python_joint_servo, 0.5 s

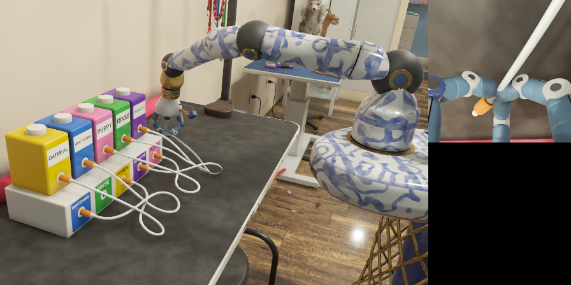R joints 16 79 -41 51 47 56 -81, 608 -354 39, 9 -10 -99, 87 49 3, 0, tips 0 -11 131, 2 2 131, -7 7 130. Torso joints 583. Base. Camera 529 910 582, -6 -91 -40, -100 4 7
arm.servo_j([0.272, 1.373, -0.722, 0.897, 0.823, 0.972, -1.410])
arm.gripper.move(0.000)
arm.move_thumb(0.000, -0.011, 0.131)
arm.move_index(0.002, 0.002, 0.131)
arm.move_middle(-0.007, 0.007, 0.130)
torso.move(0.583)
base.move(0.000, 0.000, 0.000)

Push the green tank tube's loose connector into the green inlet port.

arm.servo_j([0.172, 1.105, -0.721, 1.204, 0.758, 0.946, -1.568])
arm.gripper.move(0.012)
arm.move_thumb(0.000, 0.007, 0.118)
arm.move_index(-0.020, -0.012, 0.107)
arm.move_middle(0.012, -0.007, 0.110)
